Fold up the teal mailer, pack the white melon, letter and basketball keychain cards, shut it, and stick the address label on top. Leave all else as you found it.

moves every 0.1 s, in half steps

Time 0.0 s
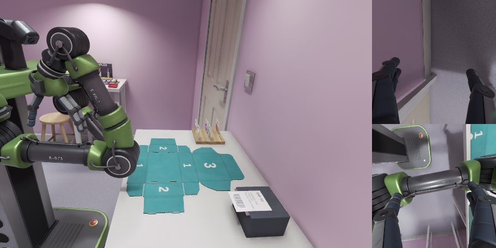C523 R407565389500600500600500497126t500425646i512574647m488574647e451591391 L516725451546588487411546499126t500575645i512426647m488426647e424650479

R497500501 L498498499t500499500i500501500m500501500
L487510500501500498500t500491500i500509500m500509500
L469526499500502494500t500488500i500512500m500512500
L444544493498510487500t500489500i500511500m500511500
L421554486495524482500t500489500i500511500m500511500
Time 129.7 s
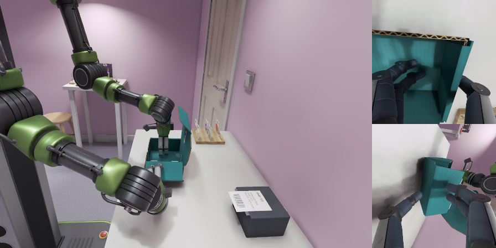C523 R483608388502529596469409528048t500467646i512532647m488532647e399547362 L481618450504600504495496600047t500533645i512460644m488476646e402544464

R495484536515496500500t500496500i500504500m500504500
R497478530518494502500i500504500
R497476529520494502500t500497500i500504500m500504500
R497478529516494501500t500497500i500503500m500504500
R495480530515496500500t500496500i500503500m500504500
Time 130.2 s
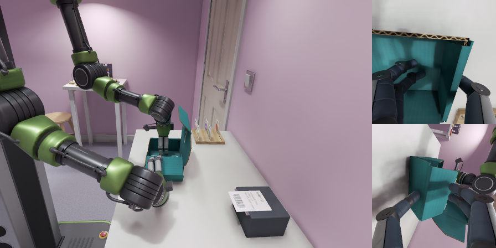C523 R482604394499517598469406516057t500463646i512537647m488537647e400547362 L481618450504600504495496600047t500533645i512460644m488476646e402544464

R495482530512496502500t500494500i500504500m500504500
R494486525510496501500
R496492520t500495499
R498496512
hold
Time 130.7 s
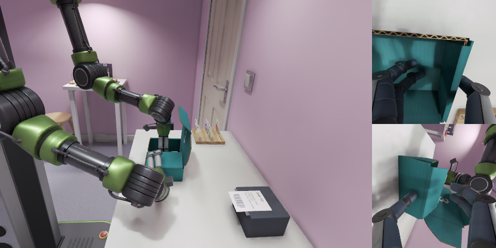C523 R482602397497512599468406511066t500457645i512540647m488540647e400547362 L481618450504600504495496600047t500533645i512460644m488476646e402544464

R499500504502500501500t500499500
R499500504t500500501
Rt500501501
R498502506498500499500t500504501i500498500m500498500
R496506513485506500500t500508500i500495500m500495500
R493510523469510499500t500517498i500488499m500488499
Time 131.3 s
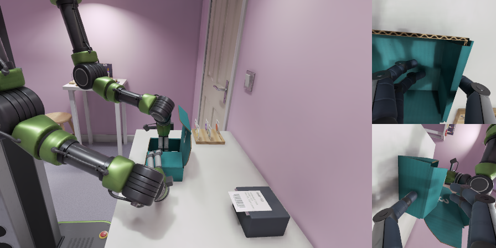C523 R482602398497514599469406512063t500458646i512539647m488538647e399547362 L481618450504600504495496600047t500533645i512460644m488476646e402544464

R489514528455516496500t500526494i500480496m500480496
R489512530445518495500t500527492i500479495m500479495
R490510526439520494500t500492502i500506501m500507501
R492506527437520493500t500485505i500511503m500511503
R494506527437520493500t500478506i500515503m500514503
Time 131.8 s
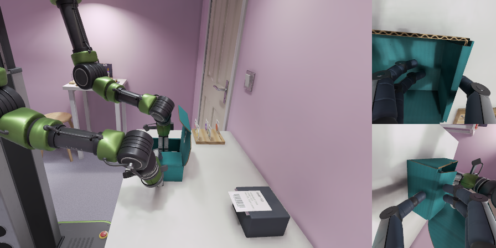C523 R480605402508544589470415544033t500475643i512525645m488525645e385547364 L481618450504600504495496600047t500533645i512461644m488477646e402544464

R499506525437520493500i500505501m500504501
R502506521439520494500t500492501i500503501m500502500
R501508517441520494500t500502499i500501500m500498500
R502510513445518493500t500506499
R504510508450518493500t500501499i500497500m500497500
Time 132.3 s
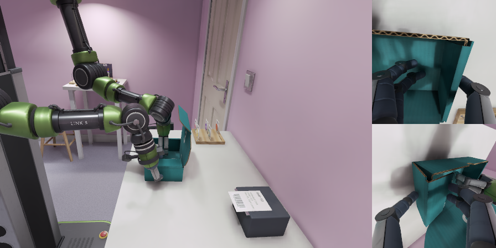C523 R480608406520578559477446581056t500461646i512535647m488532647e383547361 L481618450504600504495496600047t500533645i512460644m488476646e402544464

R505510506458514495500t500502499i500495499m500496499
R503508503464512495500t500504499i500492499m500494499
R504506501471510497500
R503506497478508497500t500504500i500494500m500496500
R502508494484506499500i500493500m500497500
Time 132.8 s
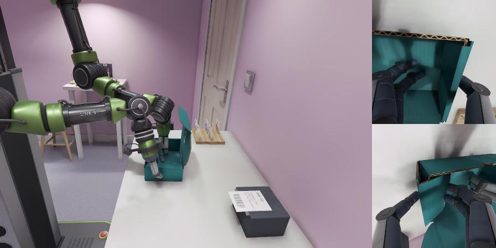C523 R480609406527589536483467593048t500465645i512533646m488527646e387547362 L481618450505600504495496600047t500533645i512460644m488476646e402544464

R502512492488504498500
R502512492490504497500
R502514492495506496500
R502514492495508494500
R503514490497510495500
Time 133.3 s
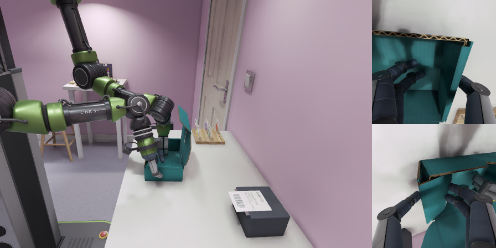C523 R480609405530590532486472595049t500467645i512535646m488529647e387547362 L481618450505600504495496600047t500533645i512460644m488476646e402544464

R503514490497510495500
R503514490498510493500
R503514490496510492500
R505514491496510492500
R505514491496510492500
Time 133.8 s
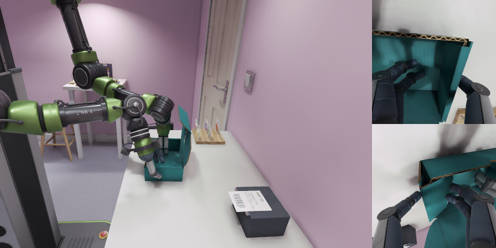C523 R480609404536588530489472595051t500467645i512538646m488531647e385547360 L481618450505600504495496600047t500532645i512460644m488476646e402544464

R505514491498508493500
hold
hold
hold
R506514494496504501500
hold
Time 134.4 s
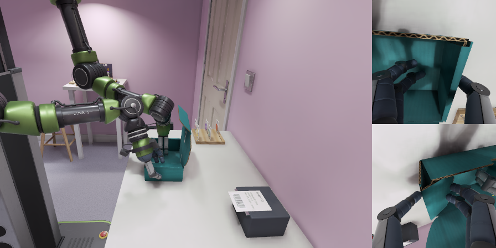C523 R480609404540587530491471595052t500467645i512539646m488531647e383547360 L481618450505600504495496600047t500532645i512460644m488476646e402544464

Lt500497499
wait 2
R506518494 Lt500495499i500509502m500499500
R506522494 Lt500494499i500510502m500501500
R506526494 Lt500493499
R506530494
R506534494
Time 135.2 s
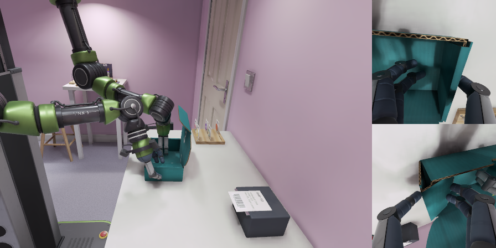C523 R480610404540586530491471595052t500467645i512539646m488531646e383547360 L481618450505600504495496600047t500532645i512460644m488477646e402544464

R507538492 Lt500494499
R507542492 Lt500496499i500509502m500499500
R505544491 Lm500498500
R504548493i500486500 Lt500497500
R504550493 Lt500496500
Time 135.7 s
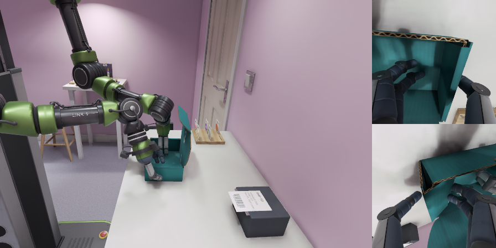C523 R480611404541585532491469595054t500467645i512541645m488534646e383547359 L480618450505600504495496600048t500532645i512460644m488475646e403544464

R502552492 Lt500494499i500510502m500501500
R502552492 Lt500493499i500511502m500502500
R506530500t500501499
R500516500t500503499i500492499m500492499 Li500510502m500501500
R500518500t500504500i500492499m500492499 Lt500494499
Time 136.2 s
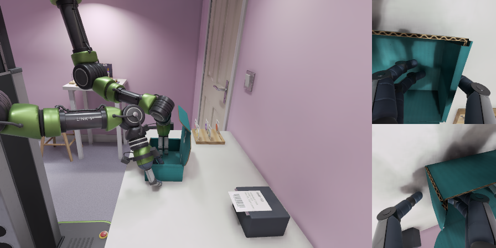C523 R481617403541587528492473596041t500469644i512528646m488526646e385547360 L481618450504600504495496600047t500532645i512460644m488477646e402544464

R500520500t500504500i500492499m500492499 Lt500495499i500509502m500499500
Rt500504500i500492499m500492499 Lt500496499
Rt500505500i500491499m500490499 Li500508502m500498500
Rt500506499i500491498m500490498
Rt500506499i500490498m500490498 Lt500494499i500509502m500501500
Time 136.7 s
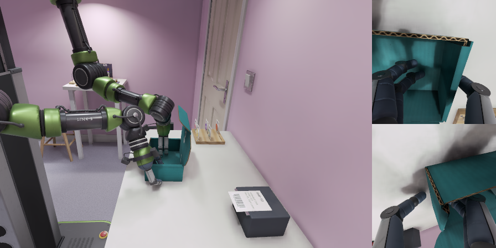C523 R481618403541587527492474596027t500477643i512522645m488521646e385547361 L481618450504600504495496600048t500533645i512460644m488475646e402544464

Rt500506499i500490498m500489497 Lt500493499i500511502
Rt500505500i500490499m500489498 Lt500492498i500511501m500503499
Rt500505500i500490499m500489498
Rt500505499i500490498m500489497 Lm500501500
R499504496t500502500i500494499m500492499 Lt500493499
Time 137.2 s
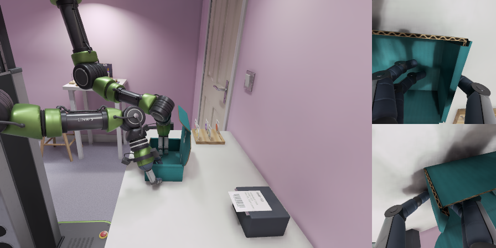C523 R481618404540587528492473596015t500484642i512516645m488516645e385547361 L481618450504600504495497600046t500532645i512460644m488478645e402544464

R500496494t500495501i500502500m500501500
R500490494t500489503i500510501m500510501 Lt500494499i500511502m500499500
R499486496t500488503i500512501m500512501 Lt500495499i500510502
R501486498i500510501m500510500 Lm500498500
R500490500t500498501i500504501m500503500
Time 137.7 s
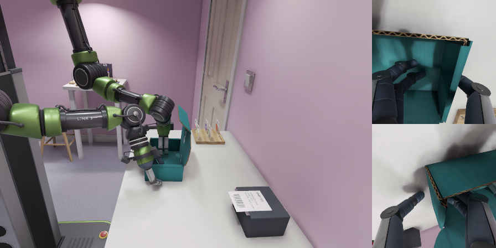C523 R481616403540588527493473596040t500472645i512529647m488528646e385547361 L481618450504600504495496600047t500532645i512460644m488477645e402544464

Rt500504500m500501500 Li500510502
R500500500i500499500 Lt500493499i500511502m500501500
Rt500505500
R500504500t500504500 Lt500492499i500512502
Rt500504500
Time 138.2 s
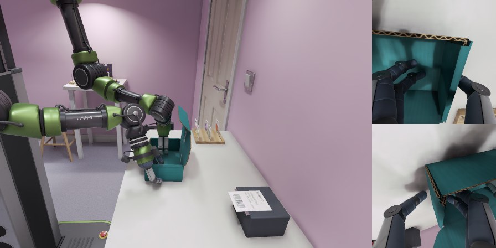C523 R481616403540587527493473596035t500478645i512531647m488529647e385547360 L481618450504600504495496600046t500532645i512460644m488477645e402544464

Rt500504500 Li500511502
Rt500504500
Rt500504500 Lt500494499m500499500
Rt500504500 Li500510502
Rt500504500 Lt500495499
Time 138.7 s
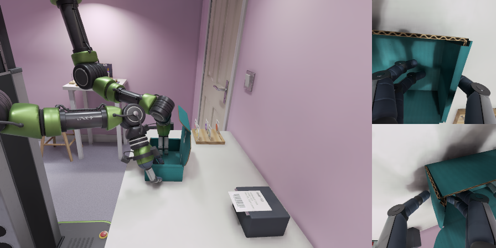C523 R481616403540587528493473596029t500484645i512530647m488529647e385547360 L481618450504600504495496600047t500532645i512460644m488477645e402544464

Rt500504500
Rt500504500
Rt500501500i500498499m500499500 Lt500494499
Rt500511495i500488497m500489498 Lt500493499i500511502m500501500
R501502503t500522488i500479494m500480494
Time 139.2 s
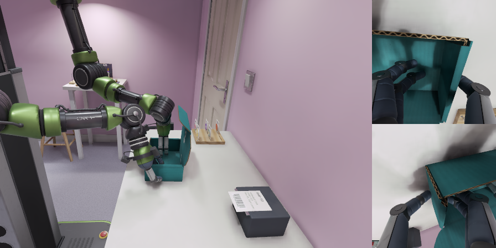C523 R481616403540588527493473596024t500487645i512529646m488527646e385547360 L481618450504600504495496600047t500532645i512460644m488476645e402544464

R501504503t500528483i500475492m500476492
R501504503i500482494m500481493
R501504504t500526485i500483494m500481493
R500504506t500524486i500485495
R500506508t500523487 Lt500493499i500510502m500499500
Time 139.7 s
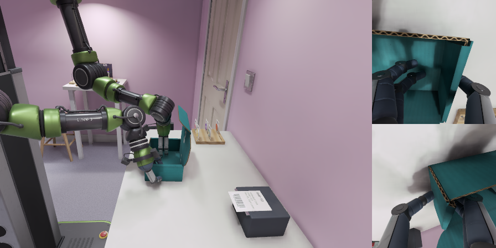C523 R481617402540588527493474596007t500494642i512517644m488518645e385547361 L481618450504600504495496600047t500533645i512461644m488477645e402544464

Lt500494499i500509502
hold
R500504508
hold
Lt500492499i500510502
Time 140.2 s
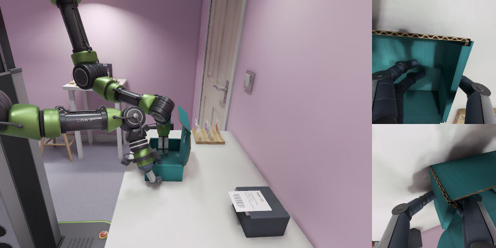C523 R481618402540588527493474596005t500495641i512516644m488518644e385547361 L481618450504600504495496600047t500533645i512461644m488476645e402544464

Lm500501500
hold
R500504508 L494506506507498498500
R498504506 L493480508507496498500
R499504504t500520489i500489496m500483493 L493458515501496496500
L496442520492496493500t500494499i500506501m500499501
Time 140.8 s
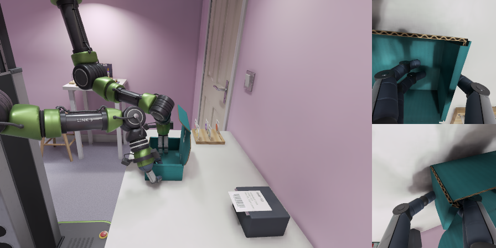C523 R481618402540588527492473596003t500496641i512516644m488518644e385547360 L480617451504600505494495600044t500532645i512466646m488477645e401544465

L497434522483498488500t500497499i500501500m500498500
Rt500520489i500486495m500481493 L496436526477498487500t500504500i500499500m500491501
L498428520472500489500t500505501i500499501
Ri500484494m500479491 L496444511477500493500
L498464506
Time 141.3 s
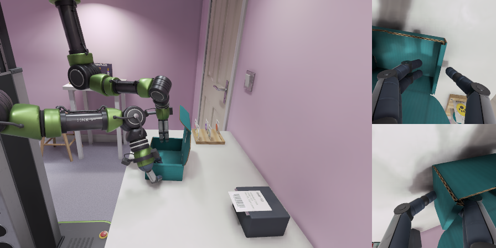C523 R481618402540587528492473596003t500498641i512517645m488518645e385547360 L480603455511599490493510599047t500532645i512468647m488469646e393546470

R498502499
hold
L498498499
hold
R498498499
Rt500518490
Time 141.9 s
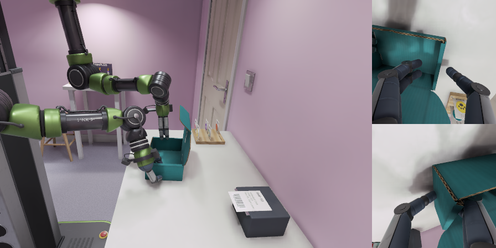C523 R481618402540588527492473596003t500498641i512517645m488518645e385547360 L480601455511599488493513599048t500533646i512468647m488468646e393546470

hold
hold
hold
R498500499501500498500 L506462456465504491500t500501500i500498500m500498500
R498502499 L513428412434508483500t500503500i500497500m500497500
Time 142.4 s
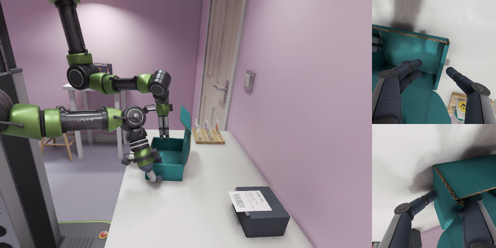C523 R481618402540588527493473596003t500498642i512517645m488518645e385547360 L480600454512598485493516598048t500533646i512468647m488468646e392546470

L519422380417508478500
L521438372419508477500t500504500i500497500m500497500
L520460374424508476500
L521472381426508477500t500503500i500497500m500497500
L520482389427506477500i500497500m500497500
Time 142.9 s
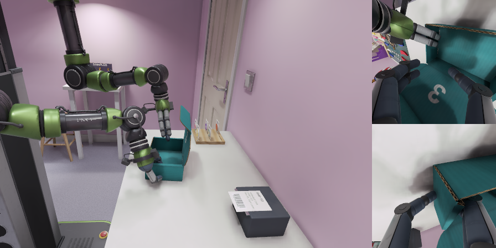C523 R481618402540587527492473596003t500498641i512517645m488518645e384547360 L485588426522571433506568573057t500538646i512464647m488464646e388547472

Rt500517490i500483493m500478490 L518486395427506477500t500503500i500496500m500496500
L518492403427506477500
L519498405430506476500t500503500i500496500m500496500
L523510400443504480500
L527520395458502487500t500502500
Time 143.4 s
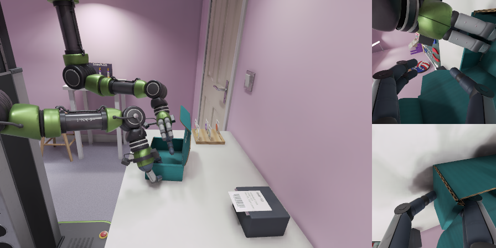C523 R481618402540587527492473596003t500498642i512517645m488518645e384547360 L488586408526534409518590539064t500541646i512460647m488460646e387547472

L522526410475500492500
L514528435
L504528461
L501526477
L499522489
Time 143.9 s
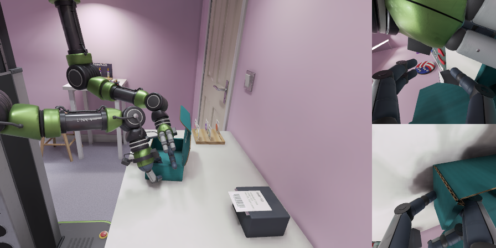C523 R481618402540587528492473596003t500498642i512517645m488518645e384547360 L491592395527523406521593529066t500542646i512459647m488459646e392546470

L497518495
Rt500516491i500482493m500477489 L498514499
L498518499
L498520499t500504500
L498522499t500506500
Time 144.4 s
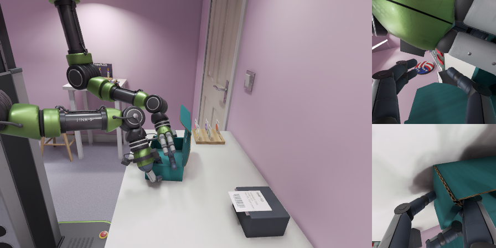C523 R481618402541587527492473596003t500497642i512517645m488518645e385547360 L491593394527523407522593530059t500535645i512459647m488459646e393546469

Lt500510500
Lt500512500
Lt500515500
Lt500517500
Lt500519499
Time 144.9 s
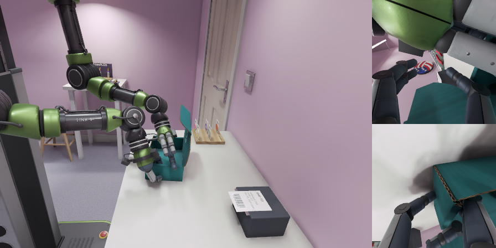C523 R481618402541587527492473596003t500497642i512517645m488518645e385547360 L491594394528525407521593531057t500533645i512459647m488459646e393546469

Lt500520499
Lt500521499
Rt500515492i500484493m500479490 Lt500521499
Rt500509496i500489496m500484493 Lt500521499
R498500499t500504500i500493498m500488496 Lt500522498
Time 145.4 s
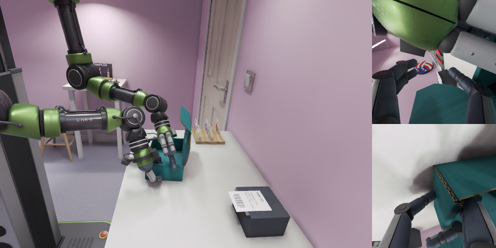C523 R481618402541587527492473596004t500497642i512517645m488518645e385547361 L491593394528525407521593531063t500539646i512459647m488459646e393546469

Rt500501501i500497499m500492497
Rt500500501i500499500m500494498 Lt500521498
R500500500t500499500i500500499m500496498 Lt500520498
R500498500t500499501m500497499 L497520501
Rt500499501i500501500m500498499
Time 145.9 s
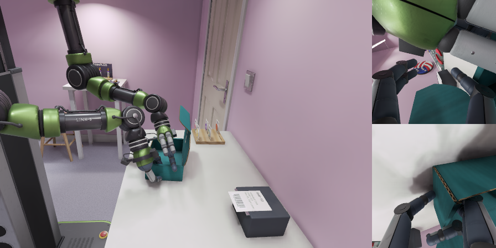C523 R480617402541587527492473596008t500494644i512519645m488519646e385547360 L491593394528525407521592532067t500544646i512459647m488459646e393546469

hold
Ri500501501m500499500
R503500499
Ri500499500 Lt500516497
Rm500498500
Rt500502499
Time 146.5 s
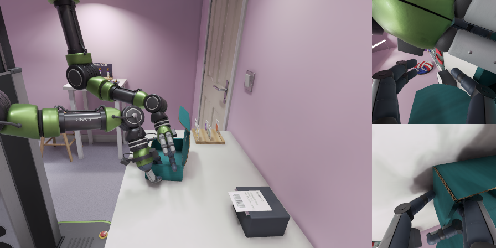C523 R480617402541587527492473596009t500494645i512520646m488520646e384547360 L491593394528525407521593531067t500543645i512459647m488459646e393546469

Lt500516498
hold
R504500499 Lt500515499
Rt500501500
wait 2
Rm500499500
Lt500514499
R503500503t500499500i500501500m500501500
R503498505t500497500i500503500m500503500 L497518501
R502496507t500496500i500505500m500504500 L497506501t500514499
R502494507t500492500i500506500m500506500 L497492501
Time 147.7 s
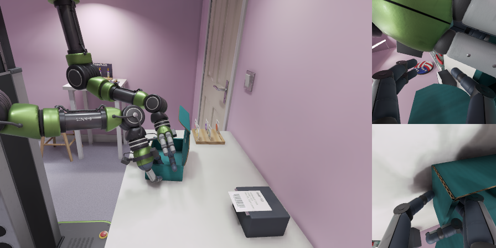C523 R481617403541587528492473596014t500492645i512522646m488523647e385547360 L491593394528525407521593531068t500544646i512459647m488459646e393546469

R501494504t500483500i500506500 L497472501t500513499
R501492504t500486501i500502501m500501500 L496458511498502499500t500503500i500502500m500502501
R497492503i500498501m500498500 L486462550512508495500t500493500m500502500
R495486503m500497500 L477478593526514489500t500495501m500503500
R489466501i500497500 L471496627538518485500t500486500i500511499m500511499
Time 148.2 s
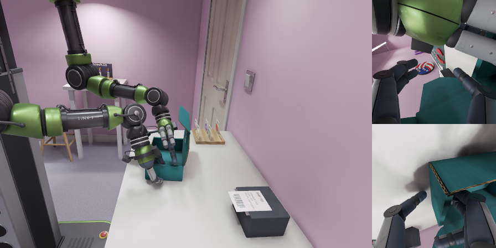C523 R481615403540587528492473596031t500477646i512525647m488525647e385547360 L490588400525529407524591534070t500547646i512460647m488461647e390547471

R487442500t500498500i500499500m500499500 L470504644545520485500t500494500i500505500m500505500
R485422500 L472506649549522484500t500489500i500504500m500504500
R485416495501496498500t500499500 L476506652551522485500t500494499i500505499m500505499
R484428470500482492500 L481502653552522483500t500497500i500503500m500503500
R486442443499464483500 L486500653552522483500t500495500i500505500m500504500
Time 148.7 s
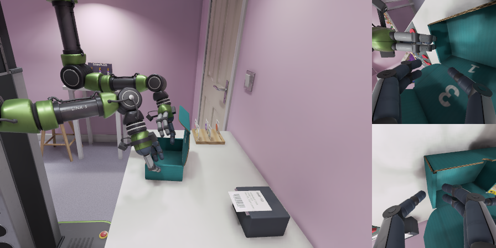C523 R479603403541587528491473596032t500475646i512524647m488524647e381546358 L486589427517552416539575554051t500536645i512468646m488469646e383547474

R492454424499452477500 L494494653552522483500t500495500
R500456420500444473500 L501488651553522483500i500505500m500504500
R513456426498442472500 L509482652555522484500t500495500m500504500
R526454437499442470500 L518478650555522484500t500495500i500505500m500504500
R545450451497442470500 L526474651555522484500t500495500i500504500m500504500
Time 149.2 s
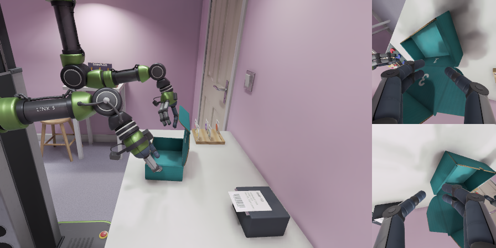C523 R480593389541580544452478585032t500475646i512524647m488524647e365543357 L487588460514578439557544569038t500529645i512474646m488474646e384547474

R562446463497442470500 L531470648554522481500t500495500i500505500m500504500
R581440477497442470500 L536468645554524481500t500495500i500504500m500504500
R593438485497444470500 L535466637552522483500t500495500m500504500
R604436495498442468500 L525474600539516489500t500496499i500503499m500502500
R604436501499444470500 L514484557523508493500t500487496i500510497m500509498
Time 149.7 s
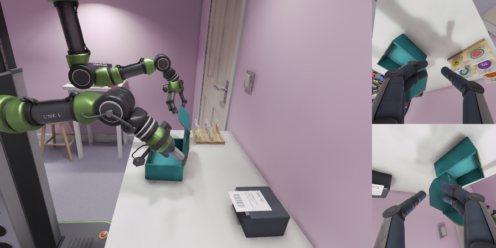C523 R495582384535573558420492559032t500475646i512524647m488524647e375546364 L494582488517592466571512569026t500522645i512480646m488479646e389547476

R577452501498460479500 Lt500497499i500502500m500501500
R544470501 Lt500491497i500507498m500507498
R515488500500490494500 Lt500505503i500495502m500497502
Lt500505502m500497501
hold
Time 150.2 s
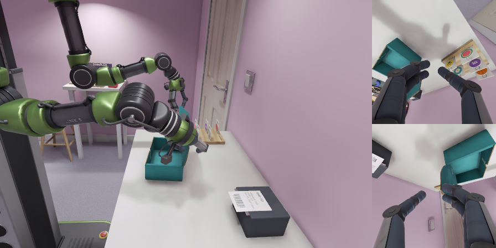C523 R505576385531571564410500544032t500475646i512524647m488524647e386547364 L495581491518594470572508568016t500516644i512484645m488483646e390547476

hold
hold
hold
hold
R496498501
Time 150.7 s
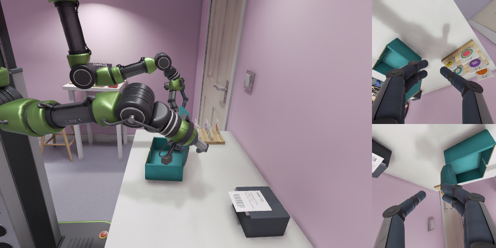C523 R505576385531570564410500543032t500475646i512524647m488524647e386547364 L495582491518594470572508569024t500521645i512480647m488480646e390547476

R492498500
hold
hold
hold
hold
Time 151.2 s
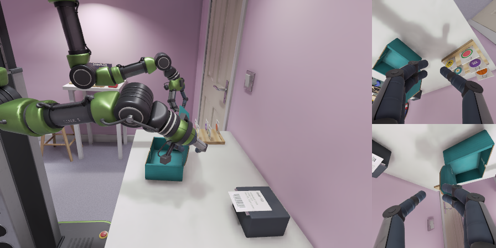C523 R504575385531570564410500543032t500475646i512524647m488524647e386547364 L495582491518594470572508569024t500521645i512480647m488480646e390547476

L526508531516514503500
L555520559530530503500
L578532573544540506500
L588542567549544505500
L593552546549544505500
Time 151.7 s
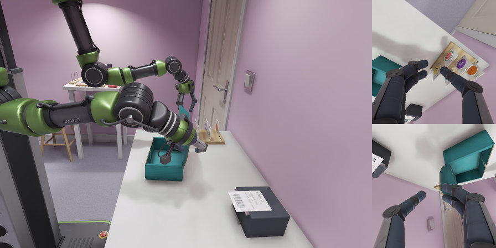C523 R505576385531570564410500543032t500475646i512524647m488524647e386547364 L507587501511599488585497552024t500521645i512480647m488480646e400545479

L591556524543540503500
L565542508531528501500
L535524501519516500500
hold
L503502499
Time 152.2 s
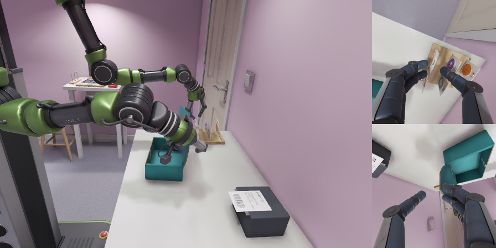C523 R504576385531570564410500543032t500475646i512524647m488524647e386547364 L517594504509599504592490537024t500521645i512480647m488480646e410542479

hold
hold
L500518500498502499500t500498500i500502500m500502500
L502536501498504499500t500497499i500503499
L502550501500506500500t500497500i500504500m500502500
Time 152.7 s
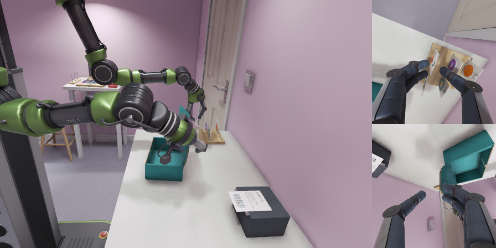C523 R504576385531570564410500543032t500475646i512524647m488524647e386547364 L518597503509599503593490536020t500519645i512482646m488481646e411542479

L502552501t500499500i500502500
L502540501501504498500t500496499i500504499m500503499
Lt500496500i500505500m500504500
L500510500
Lt500497501i500504501m500503501
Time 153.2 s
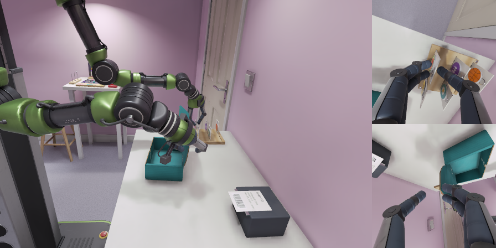C523 R504576385531570564410500543032t500475646i512524647m488524647e386547364 L518604504510599503594489534011t500514645i512487646m488485646e411542480

Lt500497500i500504500m500504500
Lt500496500i500505500m500504500
Lt500496500i500505500m500505500
L498496499t500496500i500505500m500504500
L498486499t500499500i500501500m500501500
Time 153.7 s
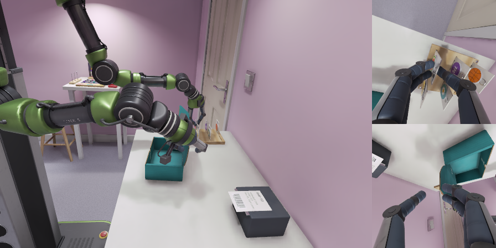C523 R504576385531570564410500543032t500475646i512524647m488524647e386547364 L518604504510599503594489534003t500511646i512493647m488489647e411542480

L498474499t500497498i500502498m500503498
L498464499t500494496i500505497m500505497
L498462499t500493496m500506497
L498472499t500493497i500505498m500506498
Li500506498
